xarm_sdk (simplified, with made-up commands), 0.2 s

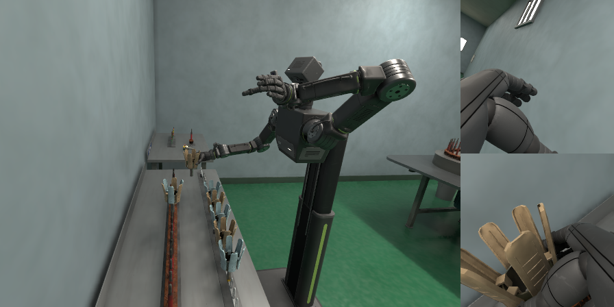R 548 -285 264, 69 62 -37, 66 -75 -1, 64, tips 13 0 105, 17 77 106, 3 77 105, -11 76 102, -23 74 92. L 447 419 732, 98 16 -15, 9 -91 -41, 81, tips 13 10 103, 18 -89 104, 3 -90 105, -11 -90 102, -24 -88 86. Base. Camera 643 1047 757, -22 -93 -31, -98 21 7
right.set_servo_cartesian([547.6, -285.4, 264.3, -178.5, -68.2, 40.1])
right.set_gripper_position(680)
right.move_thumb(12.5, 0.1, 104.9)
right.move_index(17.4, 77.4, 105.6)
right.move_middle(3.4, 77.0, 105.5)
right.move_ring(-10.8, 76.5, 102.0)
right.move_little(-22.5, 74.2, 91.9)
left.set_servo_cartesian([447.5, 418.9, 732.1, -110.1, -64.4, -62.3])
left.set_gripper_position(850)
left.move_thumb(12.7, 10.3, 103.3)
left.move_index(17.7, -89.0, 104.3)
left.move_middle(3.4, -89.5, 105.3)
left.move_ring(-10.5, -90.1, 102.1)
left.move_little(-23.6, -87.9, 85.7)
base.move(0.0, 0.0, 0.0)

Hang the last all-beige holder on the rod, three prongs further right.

right.set_servo_cartesian([484.7, -285.7, 229.7, -177.4, -68.6, 49.7])
right.set_gripper_position(526)
right.move_thumb(13.0, 38.1, 99.9)
right.move_index(17.2, 57.3, 105.4)
right.move_middle(3.9, 65.0, 104.4)
right.move_ring(-10.0, 68.2, 101.9)
right.move_little(-22.9, 75.9, 92.0)
left.set_servo_cartesian([448.5, 419.4, 731.5, -110.2, -64.4, -62.2])
